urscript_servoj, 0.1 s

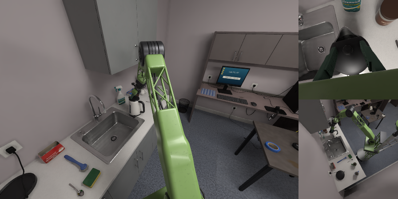R joints 9 46 92 51 29 -89, 1020 -53 217, 41 32 -85, 62 -78 0, 60. Torso joints 816. Base. Camera 23 161 846, 77 -32 -55, -38 -92 0
servoj([0.1507, 0.8001, 1.6055, 0.8856, 0.5113, -1.5587])
rq_move(108)
set_torso([0.816])
set_base([0.000, 0.000, 0.0000])

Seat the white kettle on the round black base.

servoj([0.1710, 0.7721, 1.6468, 0.8994, 0.5107, -1.5952])
set_base([0.000, 0.000, -0.0004])
